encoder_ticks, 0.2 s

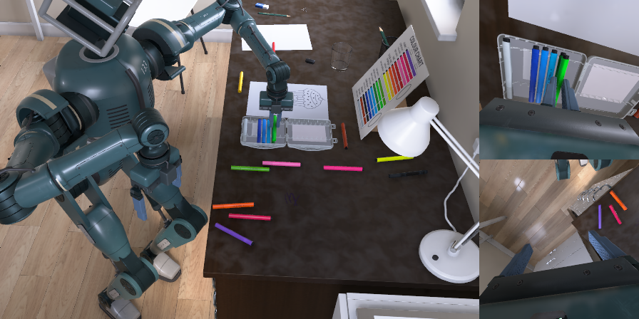R joints 114 51 -88 108 -69 106 -120, 400 -221 1064, -1 -1 -100, 0 100 -1, 110. L joints 77 91 -97 115 81 -71 -35, 330 435 790, 0 0 -100, 87 50 0, 12. Torso joints 326. Base. Camera 972 -772 1937, -39 60 -70, 83 55 1
3345,2633,1051,3276,1268,3250,680,110,2919,3081,945,3355,2971,1236,1655,12,326,0,0,2048

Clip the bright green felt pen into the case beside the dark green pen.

3345,2633,1051,3277,1268,3250,680,110,2918,3067,949,3328,2979,1236,1641,7,327,0,0,2048
